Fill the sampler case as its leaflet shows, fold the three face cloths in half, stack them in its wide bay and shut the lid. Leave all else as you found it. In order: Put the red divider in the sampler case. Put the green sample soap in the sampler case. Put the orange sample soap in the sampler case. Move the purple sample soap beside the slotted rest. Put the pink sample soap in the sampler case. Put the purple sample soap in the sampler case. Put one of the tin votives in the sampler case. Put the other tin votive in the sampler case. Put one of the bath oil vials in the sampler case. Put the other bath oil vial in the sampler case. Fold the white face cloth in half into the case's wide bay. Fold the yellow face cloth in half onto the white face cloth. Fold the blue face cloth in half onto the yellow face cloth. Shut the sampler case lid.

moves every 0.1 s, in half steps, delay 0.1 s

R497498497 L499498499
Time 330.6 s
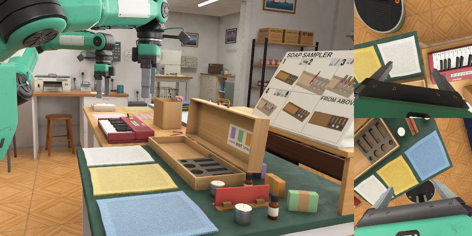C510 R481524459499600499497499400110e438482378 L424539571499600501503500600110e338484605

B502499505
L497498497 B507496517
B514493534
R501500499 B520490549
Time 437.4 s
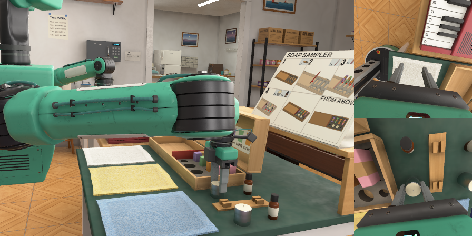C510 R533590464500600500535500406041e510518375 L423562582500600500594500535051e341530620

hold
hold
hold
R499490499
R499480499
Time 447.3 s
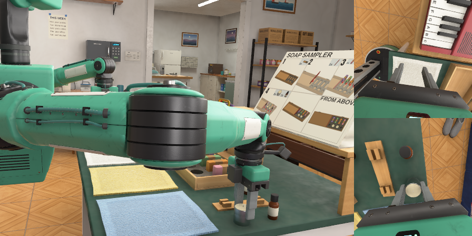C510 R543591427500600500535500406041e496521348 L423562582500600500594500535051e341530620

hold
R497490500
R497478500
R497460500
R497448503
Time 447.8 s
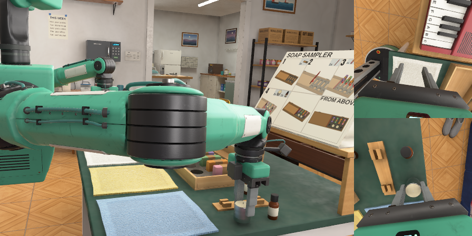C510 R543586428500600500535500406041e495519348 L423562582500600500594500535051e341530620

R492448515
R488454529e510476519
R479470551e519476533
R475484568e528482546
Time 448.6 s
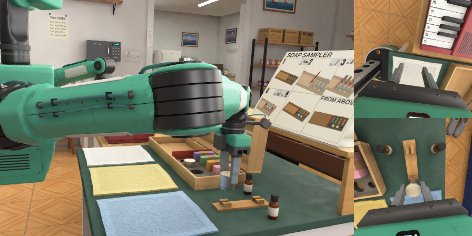C510 R534577454500600500535500406041e504512364 L423562582500600500594500535051e341529620

R467498586e528490570
R467498586e527492575
R470498585e525494575
R470498585e522494578
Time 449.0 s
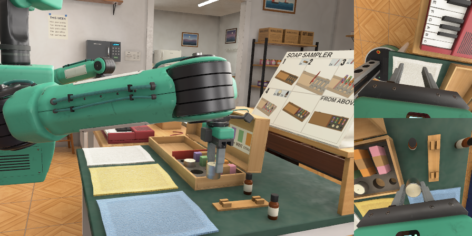C510 R528576471500600500535500406041e510510380 L423562582500600500594500535051e341529620

R468500584e519496578
R470500583e515494580
R474506575
R479510567
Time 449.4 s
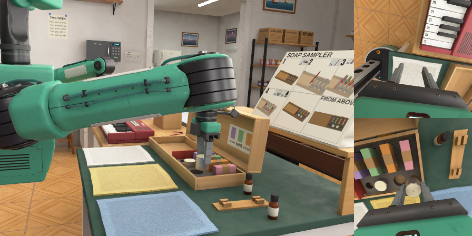C510 R521577489500600499535500406041e513509397 L422563582500600500594500535051e341530620

R485516548
R490518529
R495516512
R499510501
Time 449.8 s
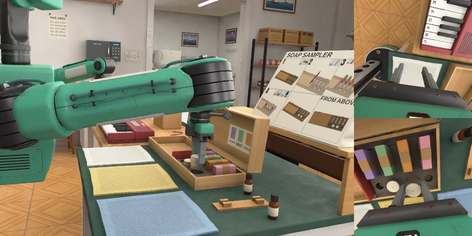C510 R519582497500600500535500406041e514511404 L423562582500600500594500535051e341530620

R500504497
hold
R499498499
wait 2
R500502497
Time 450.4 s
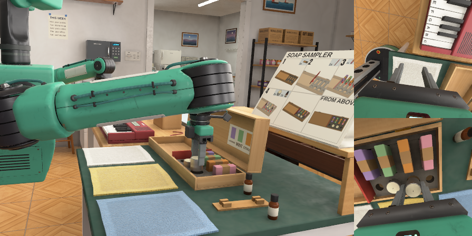C510 R519582497500600500535500406041e514511405 L423562582500600500594500535051e341530620

R501506499
R501510499
R499514499
R499516499
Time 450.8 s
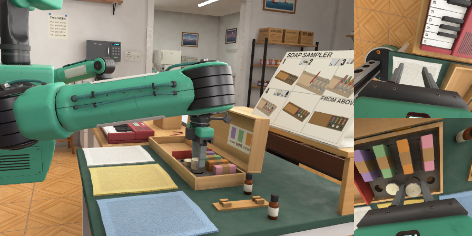C510 R519585497500600500535500406041e514513405 L423562582500600500594500535051e341530620

R500514497
R500514497
R500514497
R499512499
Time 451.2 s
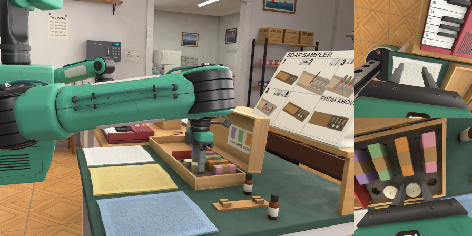C510 R520588497500600500535500406041e515515405 L423562582500600500594500535051e341530620

R499506499
R499502499
hold
hold
R500500497500500500510
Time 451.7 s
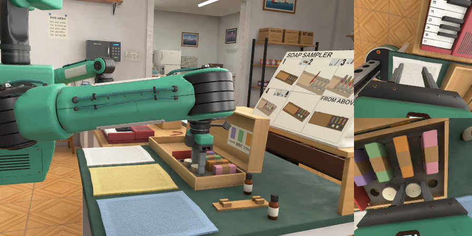C510 R520589497500600500535500406041e515515405 L423562582500600500594500535051e341530620

R500500497500500500508
hold
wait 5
R498498496
hold
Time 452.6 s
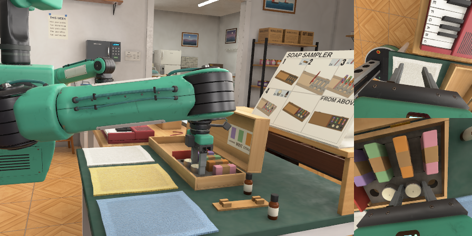C510 R520589497500600500535500406049e515515405 L423562582500600500594500535051e341530620

hold
hold
R499490499
R500478497
R501464496
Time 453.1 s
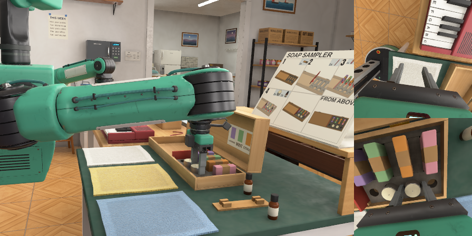C510 R520588497500600500535500406049e515514405 L423562582500600500594500535051e341530620

R504454490
R516454476
R527462460500500500495e494480465
R539472444
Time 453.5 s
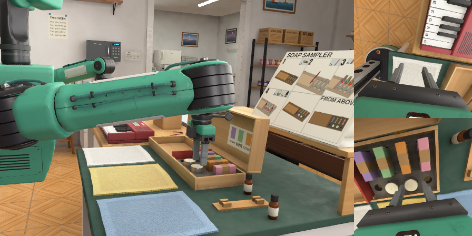C510 R522579493500600500535500406049e513510400 L422562582500600500594500535051e341529620

R545478433
R549482429
R552484432500500500496
R555490444
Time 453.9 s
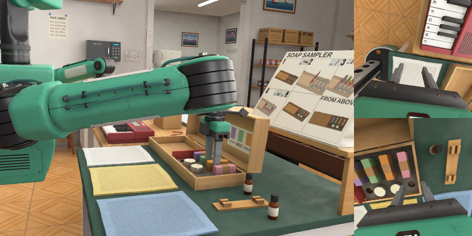C510 R532575480500600500535500406039e512510388 L423562582500600500594500535051e341529620

R557496460
R561500474
R561504485501500499497e504504511
R556506491
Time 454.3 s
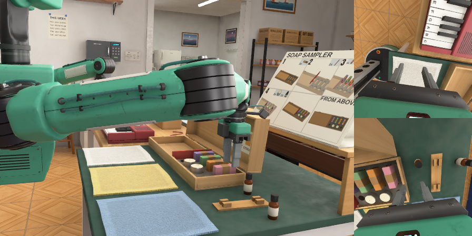C510 R545575472499600500535500406036e512512386 L423562582500600500594500535051e341529620

R552504493
R539504492
R524500494
R511498496
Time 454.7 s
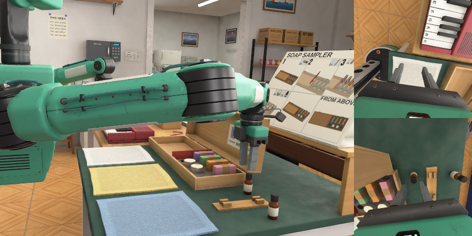C510 R556576471500600501535501406037e512513388 L423562582500600500594500535051e341530620

hold
hold
hold
R499506499
R499512499500500500497
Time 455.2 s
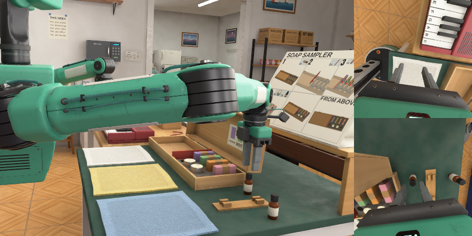C510 R556576471500600501535501406037e512513388 L423562582500600500594500535051e341530620

R499522499
R500530500
R500532500
R499526499
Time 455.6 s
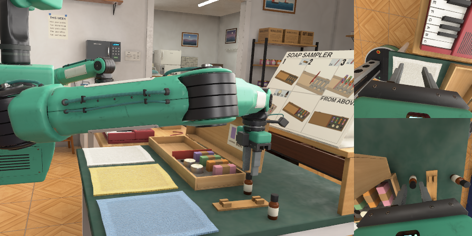C510 R557582471500600500535500406034e513516389 L423562582500600500594500535051e341530620

R499518499
R499510499
R499504499
hold
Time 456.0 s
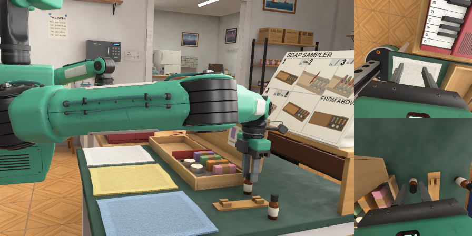C510 R556586472500600500535500406034e513518389 L423562582500600500594500535051e341530620

hold
hold
R500498497500500500495
hold
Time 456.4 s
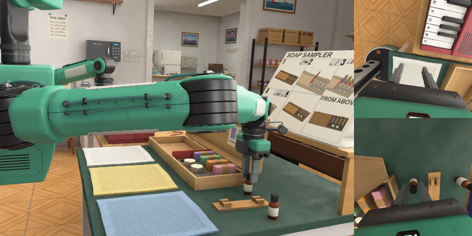C510 R557586471500600500535500406029e513518389 L423562582500600500594500535051e341530620

R499498499500500500495
hold
R499498499500500500495
hold
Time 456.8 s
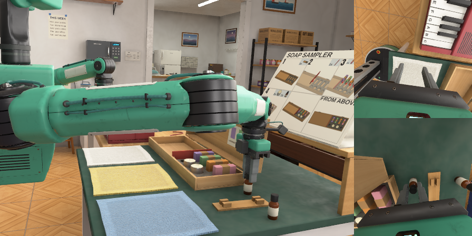C510 R556585472500600500535500406019e513518389 L423562582500600500594500535051e341530620

R499498499500500500495
hold
hold
hold
R500498497500500500505
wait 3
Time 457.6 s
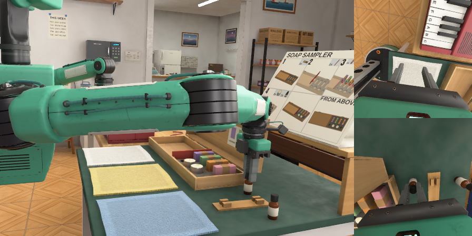C510 R557585471500600500535500406018e513517389 L423562582500600500594500535051e341530620

R497490497
R494478498
R493458496
R488444495
R481440497e493468493
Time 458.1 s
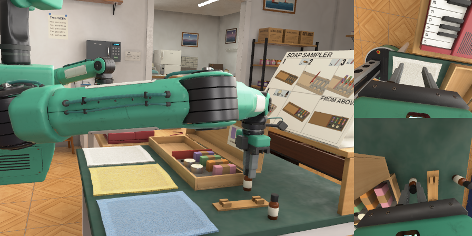C510 R555578471500600500535500406018e513514388 L423562582500600500594500535051e341530620

R470444498
R452460500
R431476503
R415486508
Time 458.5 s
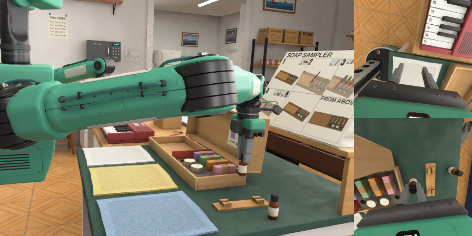C510 R548570471500600500535500406018e511509385 L422562582500600500594500535051e341529620

R412494515
R420498531e499488513
R434498548e505488534
R447498566e509488556
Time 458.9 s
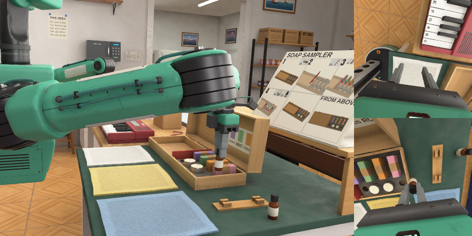C510 R530568476500600500535500406018e510506387 L422562582500600500594500535051e341530620

R457500579
R461500586
R463500587
R463500587
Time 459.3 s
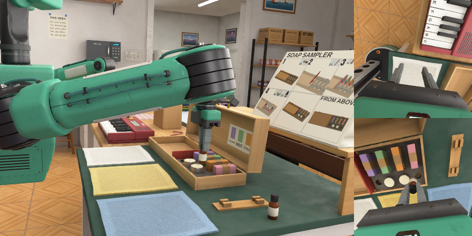C510 R521569494500600500535500406018e512505404 L423562582500600500594500535051e341530620

R463500585
R464502583e494496585
R467504580
R473512570
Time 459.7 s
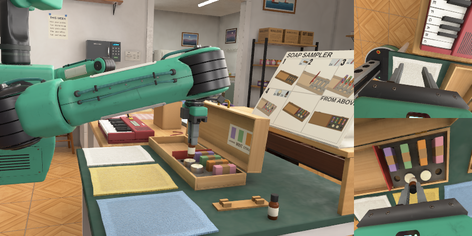C510 R513569512500600500535500406018e511504422 L423562582500600500594500535051e341530620

R479522554
R488528535
R494526516
R499520504
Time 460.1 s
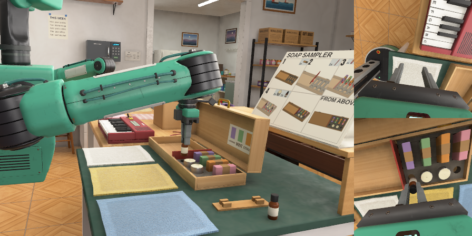C510 R509574523500600500535500406018e510508431 L423562582500600500594500535051e341530620

R499512499
hold
R499500499
R500498497
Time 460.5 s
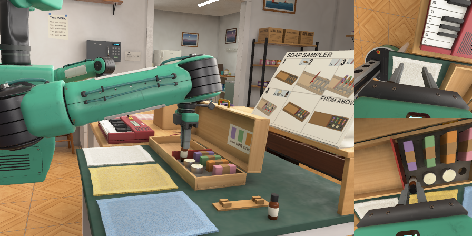C510 R509577524500600500535500406018e511509431 L422562582500600500594500535051e341530620

hold
hold
hold
R499502499
R501506499
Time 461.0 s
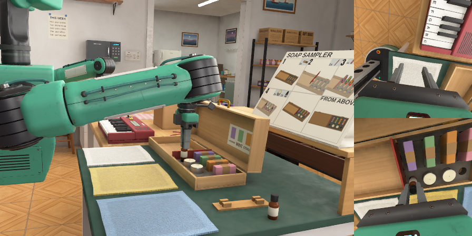C510 R509577524500600500535500406018e511509431 L422562582500600500594500535051e341530620

R501512499
R500514497
R499514499
R499514499
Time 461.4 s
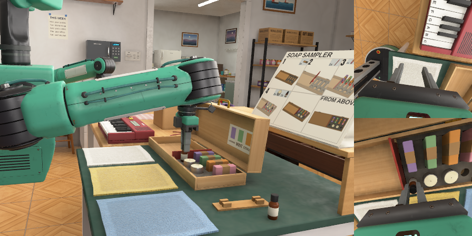C510 R509580524500600500535500406018e511511431 L423562582500600500594500535051e341530620

R500514497
R498514496
R498510496
R499506499
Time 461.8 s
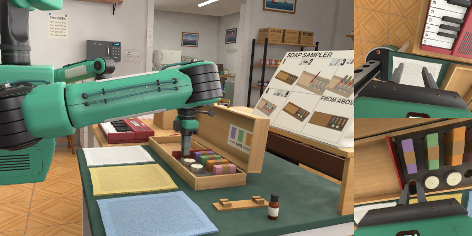C510 R509584524500600500535500406018e511512431 L423562582500600500594500535051e341530620

hold
hold
R499502499501500499510
hold
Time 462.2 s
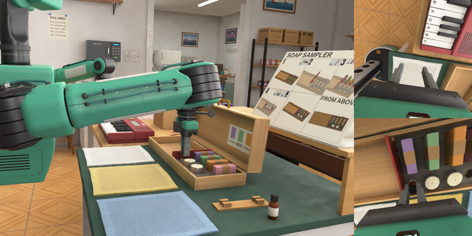C510 R509584524500600500535500406021e511512431 L422562582500600500594500535051e341530620

hold
hold
R500496497
hold
hold
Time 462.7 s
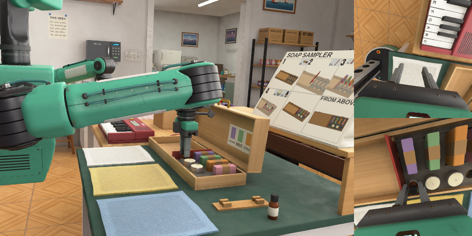C510 R509584524500600500535500406028e511513431 L423562582500600500594500535051e341530620

hold
R500490497
R500478497
R500462494
R501452490
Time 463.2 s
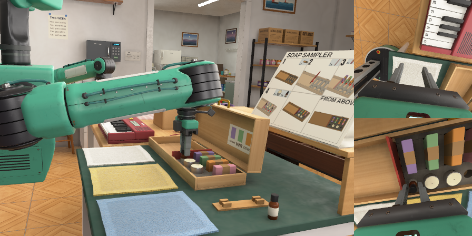C510 R510580523501600500535500406028e511511431 L423562582500600500594500535051e341530620

R510456474e500478479
R523468456e503480460
R536482435
R542492422499500501503
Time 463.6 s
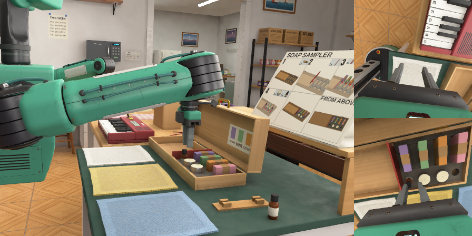C510 R513573517501600500535500406028e512506422 L422562582500600500594500535051e341529620

R544496416
R543498418500500500500
R543498418
R546498418e498504429
